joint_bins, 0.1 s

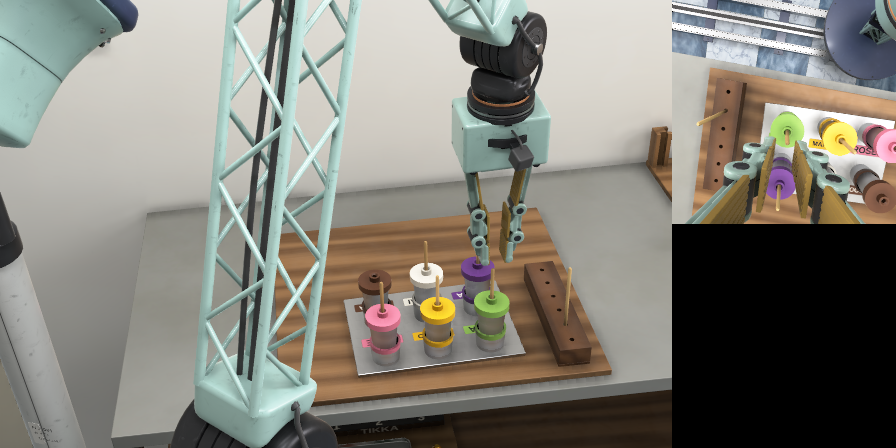R joints 23 13 127 2 38 -47, 530 -200 211, 4 1 -100, -38 93 0, 22. Torso joints 49. Base. Camera -603 -329 1047, 78 26 -57, 27 -96 -7

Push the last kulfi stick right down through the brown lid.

131 129 121 126 135 127 41 128 128 128 128
